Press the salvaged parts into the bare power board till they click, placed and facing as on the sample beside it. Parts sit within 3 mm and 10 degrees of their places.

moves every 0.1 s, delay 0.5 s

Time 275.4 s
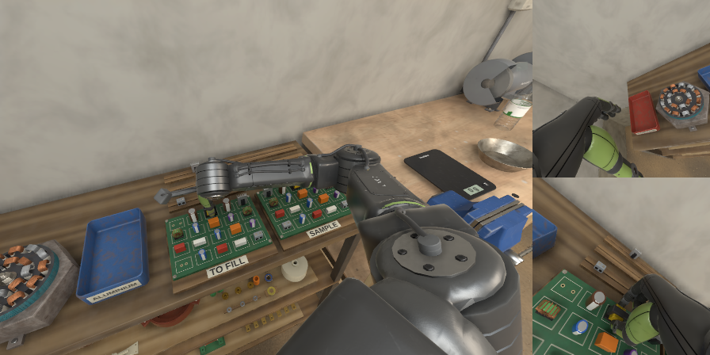C544 R463632353499600499461501592009t514530624i515563625m507545563r490543556l478542551e549587343 L362558248500600501567501425096t515512623i521394624m504394625r487393622l472396602e401519158 E458543

R501500500
R501497500
R501495500
hold
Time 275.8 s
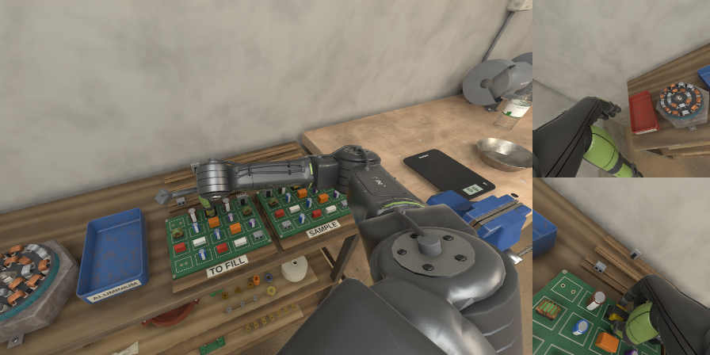C544 R463633354499600499461500592008t514531624i515563625m507545563r490543556l478542551e549587343 L362557248500600501567501425096t515512623i521394624m504394625r487393622l472396602e401519159 E458543

hold
hold
hold
hold
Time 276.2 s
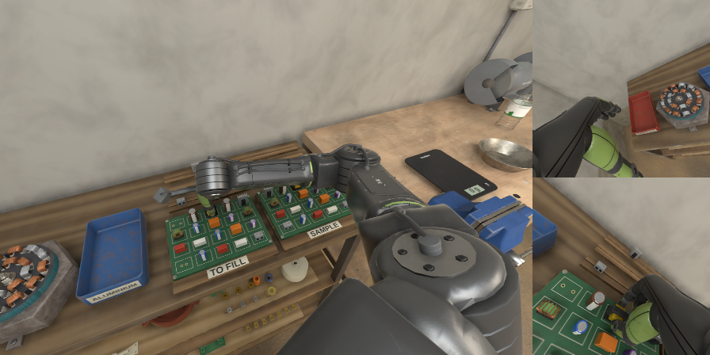C545 R464632352501600498460502592008t514531624i515564625m507545563r490543556l478542551e550586342 L362558248500600501567500425096t515512623i521394624m504394625r487393622l472396602e402519157 E458543

hold
hold
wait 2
R502502500500499501500t507543476i510456474r499500499
R502505500501499501500t507544476
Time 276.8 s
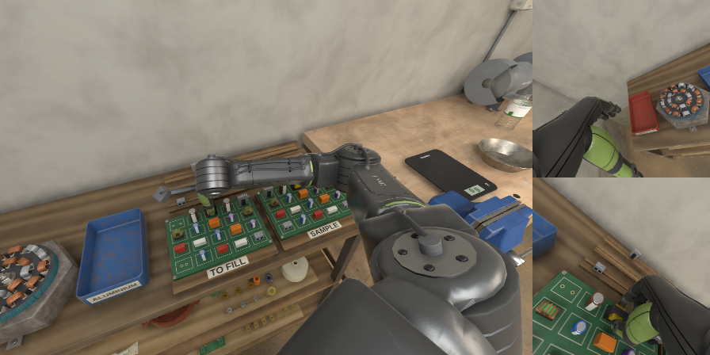C545 R464631353500600498460502592008t514531624i515564625m507545563r490543556l478542551e550586342 L362558248500600501567500425096t515512623i521394624m504394625r487393622l472396602e402519157 E458543

R502506500501499501500
R502507500e501500500
R502510500
R501513501
R502516501
R502518501
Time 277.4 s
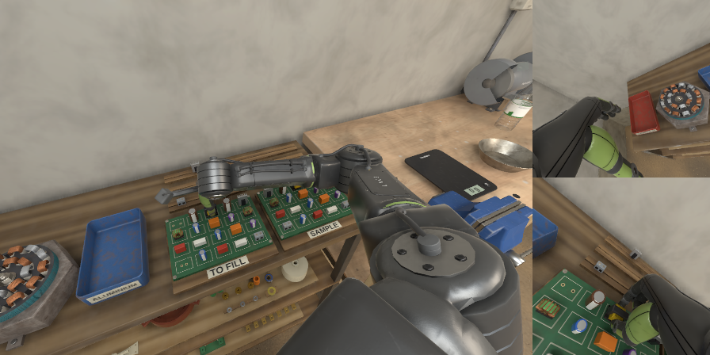C545 R464632353499600499459501591008t515531624i515564625m507545563r490543556l478542551e550587342 L362558248500600501567500425096t515512623i521394624m504394625r487393622l472396602e402519157 E458543

R502521501
R502524501
hold
R502521501
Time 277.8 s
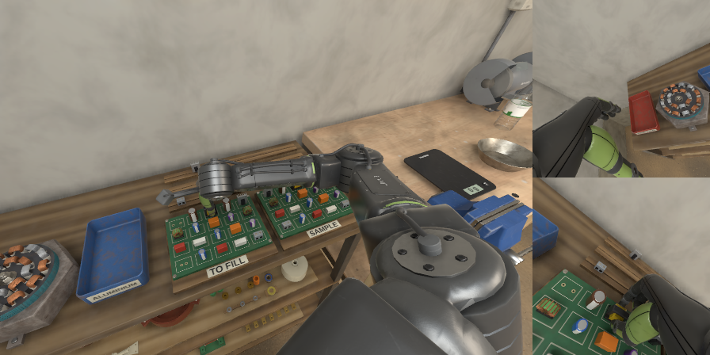C544 R463632353498600499459500591008t514531624i515564625m507545563r489543556l478542551e550586343 L362557248500600501567501425096t515512623i521394624m504394625r487393622l472396602e401519158 E458543

R502512501
R501503501
R501499502
R501498501
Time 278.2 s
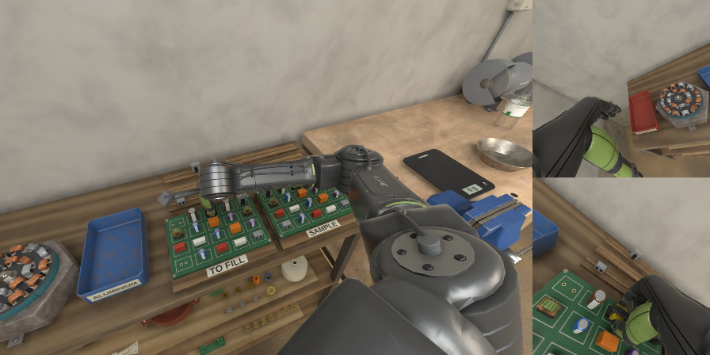C544 R463633354497600500459499591008t514531623i515564625m507545563r489543556l478542551e550587344 L362557248500600501567501425096t515512623i521394624m504394625r487393622l472396602e401519159 E458543

R501498501
R501498501
hold
hold
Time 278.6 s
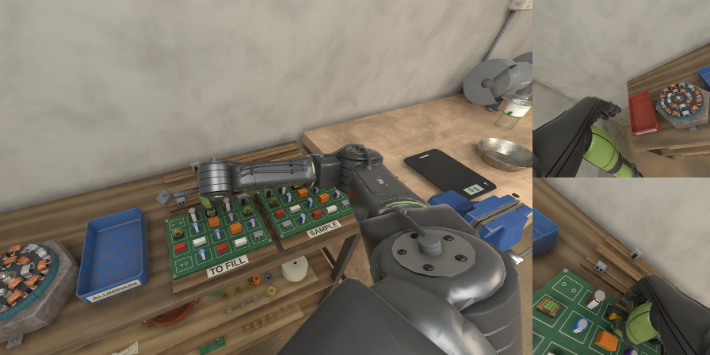C544 R464632353499600499459501591008t515531624i515564625m507545563r489543556l478542551e551586342 L362557248500600501567500425096t515512623i521394624m504394625r487393622l472396602e402519158 E458543

R501497501
R501496501
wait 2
R501498501499500500500t503524491i505475491
R501499501t499500500i500499500
R501499500499501500500t499498500i498503500
Rt497497499i495505499
Rt499493499i498506499m500499503r500499502l500499501
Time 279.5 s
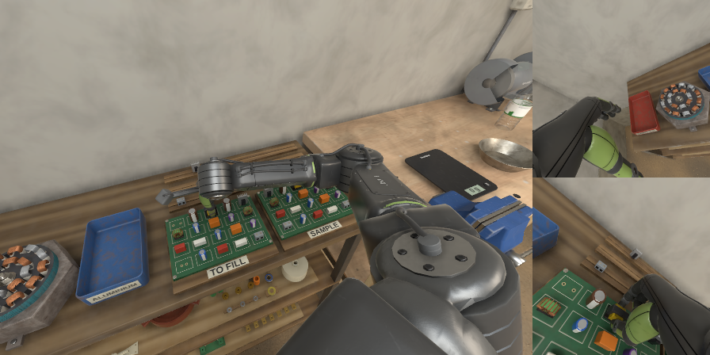C545 R464632352499600498459501591008t515531624i515564625m507545563r489543556l478542551e551586342 L362557248500600501567500425096t515512623i521394624m504394625r487393622l472396602e402519157 E458543

Rt499493500i499506500m500499507r501497503l501497503
R501495500t500496501i499502501m500498507r500498506l501498505
R501490500t500500501m500500506r500499504
R499483504i500498500m500500505
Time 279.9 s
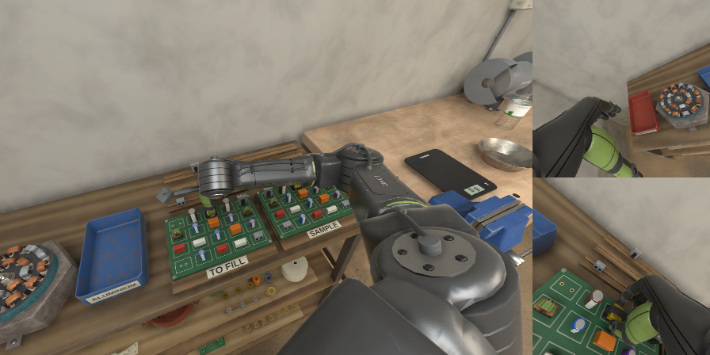C545 R464632353499600498459502591011t517529624i519565626m507545563r489543556l478542551e550586342 L362557248500600501567500425096t515512623i521394624m504394625r487393622l472396602e402519157 E458543

R496478510m500500502r500501504l500500502
R491481519m500500502e492488505
R488486529r500500502
R484493538501499500500r500500502l501500502
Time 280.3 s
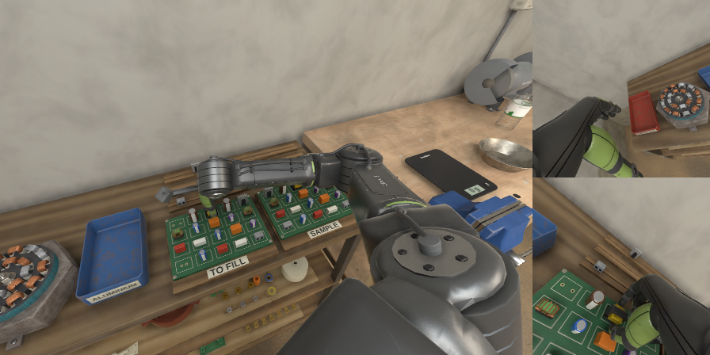C545 R464632353500600497460503592021t515522624i515572625m507543569r490540559l478539554e551586342 L362557248500600501567500425096t515512623i521394624m504394625r487393622l472396602e402519157 E458543

R481498544r500499501
R480499547
R480499547501500500500r500499501l500500501
R480500547
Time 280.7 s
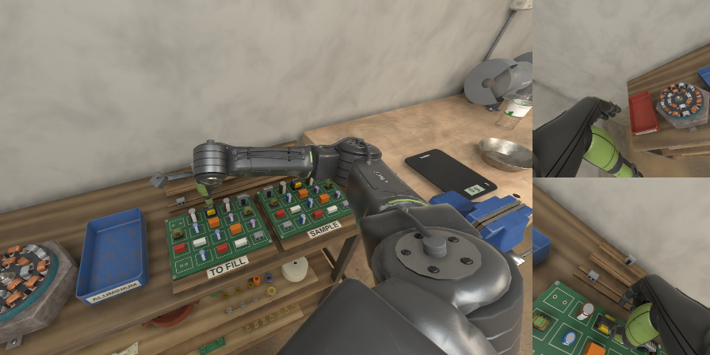C545 R462624357500600497460503592019t515523624i515570625m507543573r490541564l478539557e548583344 L362557248500600501567500425096t515512623i521394624m504394625r487393622l472396602e402519157 E458543

R480502545502500500500
R483507540
R485511534
R490511524501500500500
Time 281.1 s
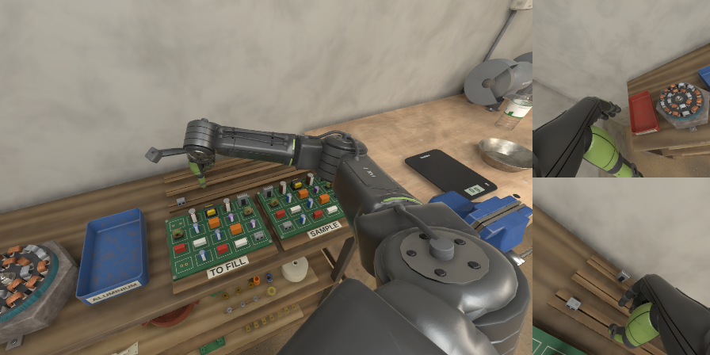C545 R453623375500600497459502591019t515523625i515570625m507543573r490540566l479539559e540581344 L362558248500600501567500425096t515512623i521394624m504394625r487393622l472396602e402519157 E458543

R495507513
R499503506
hold
hold
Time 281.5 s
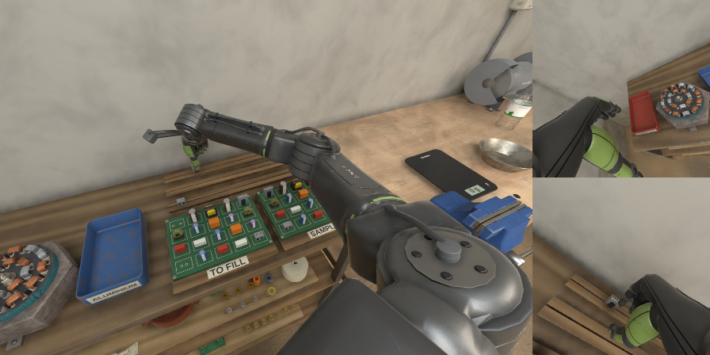C545 R444624394500600498459502591019t515523625i515570625m507543573r490540566l478539559e526579343 L362558248500600501567500425096t515512623i521394624m504394625r487393622l472396602e402519157 E458543

hold
R501503499t500505500i500496500
R501506499
R502507499t500505500i500496500
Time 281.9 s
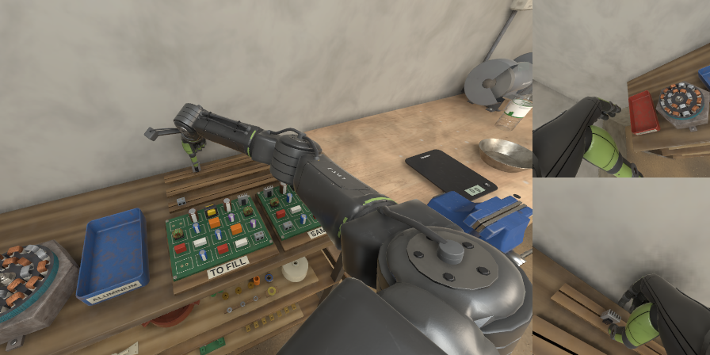C545 R441627402501600499459501591019t515523625i515570625m507543573r490540566l478539559e518579341 L362558247500600501567500425096t515512623i521394624m504394625r487393622l472396602e402520157 E458543

R502506499t500505500i500495500m499500501
R502504499501500500500t500505500
R501502500t500504500i500495500
Rt500505500i500495500
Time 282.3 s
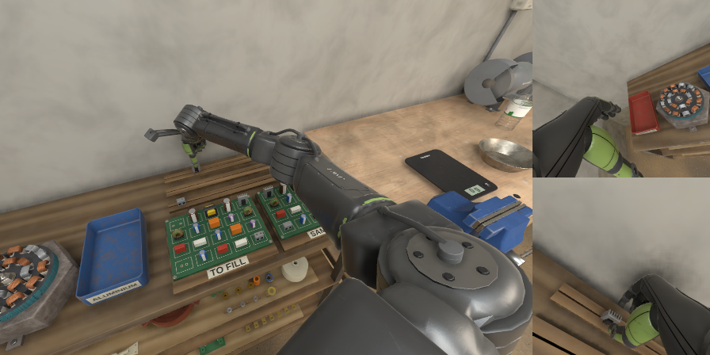C545 R441629402500600499459501591015t515525625i515569625m507543573r490540566l478539559e518579341 L362558247500600501567500425096t515512623i521394624m504394625r487393622l472396602e402520157 E458543

Rt500505500i501495500
R501499499t500499500i501495500
Ri501495500
Rt500505499i500497499
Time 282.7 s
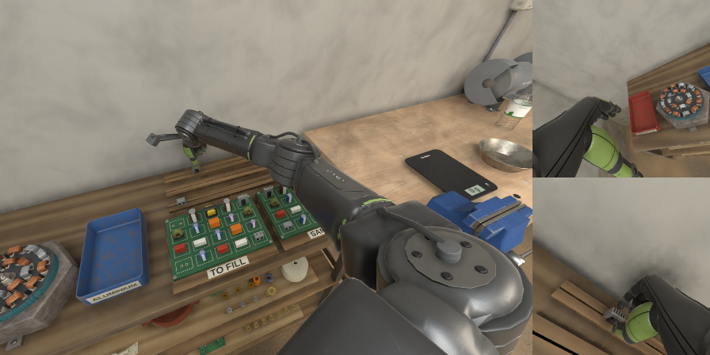C545 R441631402500600500459500591007t515531625i515563625m506543574r490540566l478539559e518580340 L362558247500600501567500425096t515512623i521394624m504394625r487393622l472396602e402520157 E458543

Rt501511497i501494497m500500498r500501498l501500499
R501495499i501494497m501500497r500500497l501500497e500496501
R501490499t501511497i501492497e501493502
R502482495i501491497m500500497r500500497l500500497
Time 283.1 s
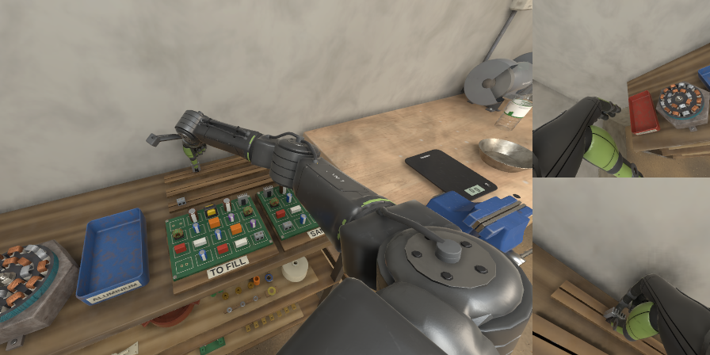C545 R441631402500600500459500591003t515533625i516558626m506543574r490540566l478539559e517581340 L362558247500600501567500425096t515512623i521394624m504394625r487393622l472396602e402519157 E458543

R502478488t501511497i502489497m500500497r500500497l500500498
R501481477t501512496i502488496m500500497r500500497l500501498
R501488466t501513496i502487495m500500497r500500497l501501498
R500494455t501514495i502486494m500500497l501501498
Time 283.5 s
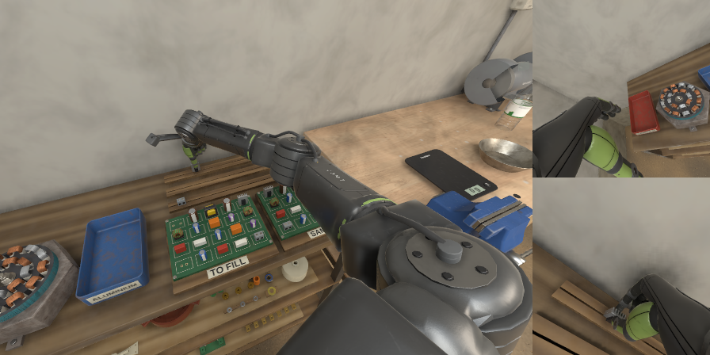C545 R441630402501600500459500591000t515536624i516557625m506543572r490540564l479539558e518580341 L362557247500600501567500425096t515512623i521394624m504394625r487393622l472396602e402519157 E458543

R500498448m500500497r500501497l500501498
R501499444e510506500
R501500443t502515495i502487495m500500497l500501498e506504500
R501500444r500501498
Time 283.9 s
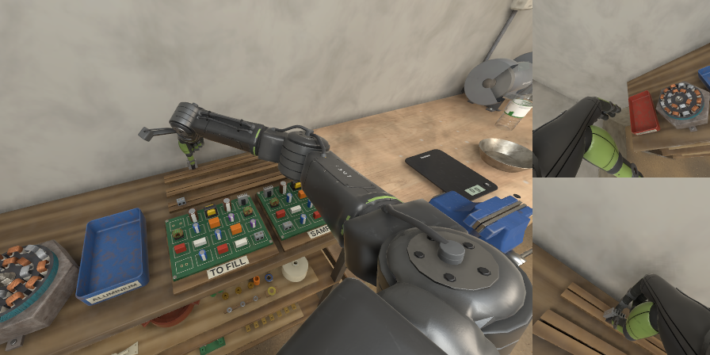C545 R441623394500600500459500591000t515536624i516557625m507544569r490540561l479540555e522578342 L362557247500600501567500425096t515512623i521394624m504394625r487393622l472396602e402519157 E458543

R500502445
R500505451m500501498r500501499
R500508459
R501508472r499502499
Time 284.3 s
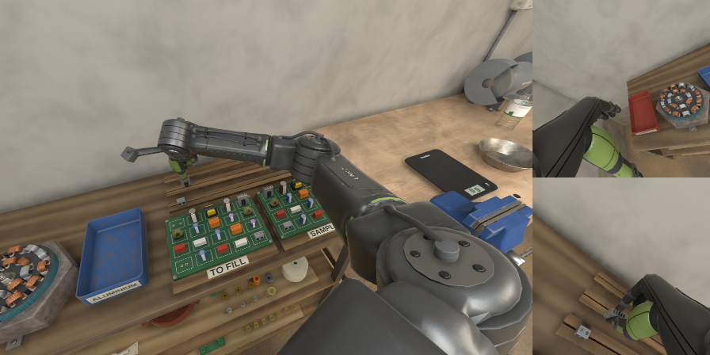C545 R441622372500600500459500591000t514536624i516556625m507544566r490541558l479541552e528581343 L362557247500600501567500425096t515512623i521394624m504394625r487393622l472396602e402519157 E458543

R501506483
R502503492
hold
R501499500
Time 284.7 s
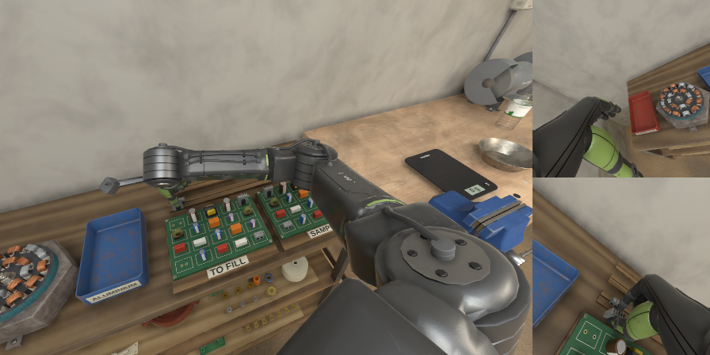C545 R442624351501600500459500591000t514536624i516556625m507544563r490542556l479541551e527584342 L362557248500600501567500425096t515512623i521394624m504394625r487393622l472396602e402519157 E458543

hold
hold
hold
R501486501
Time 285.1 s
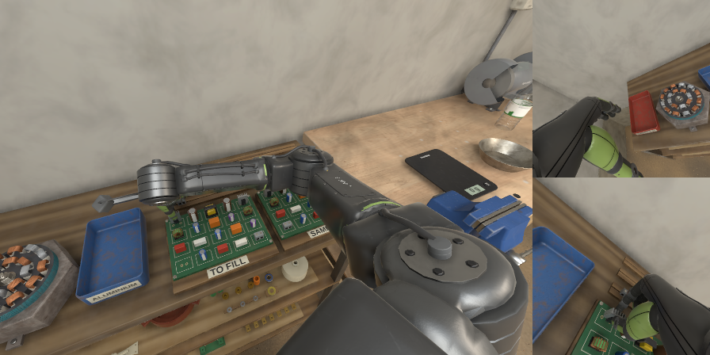C545 R442626344501600500459500591000t514536624i516556625m507545562r490543556l478542551e526587341 L362557248500600501567500425096t515512623i521394624m504394625r487393622l472396602e402519157 E458543

R500475503501500501500
R496480512502501502500
R492494521503502502500e495493501
R492511521503502501500e496499499
R494521517502501501500
